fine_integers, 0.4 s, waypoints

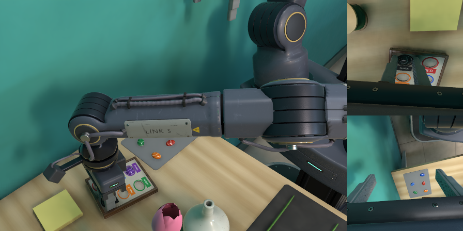R 189 -300 1022, 0 0 -100, 0 100 0, 110. L 597 -156 764, 5 0 -100, -7 -100 0, 27. Camera 725 245 1366, -45 -58 -68, -79 61 0
18940,-29959,102202,-2,-31398,4,11000,59705,-15617,76418,-31381,1111,-816,2654

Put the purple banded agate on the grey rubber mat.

18953,-29952,102206,-2,-31408,19,11000,59338,-15774,77892,-31190,970,-1642,2875
